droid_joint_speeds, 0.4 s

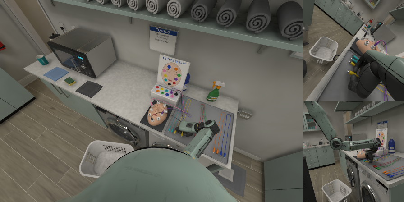R joints 39 15 76 39 -99 -103, 500 -179 16, 5 2 -100, 40 92 4, 0, tips 22 42 128, 25 68 130, 8 52 82, -13 49 73. Torso joints 839. Base. Camera 104 8 911, 60 7 -80, 11 -99 0

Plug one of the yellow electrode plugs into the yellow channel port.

[0.00, -0.01, 0.08, 0.01, -0.05, 0.05, 1.00, 0.000, 0.003, 0.000, 0.000, -0.003, 0.001, 0.000, 0.003, -0.014, 0.000, 0.005, -0.012, 0.000, 0.000, 0.000, 0.000]
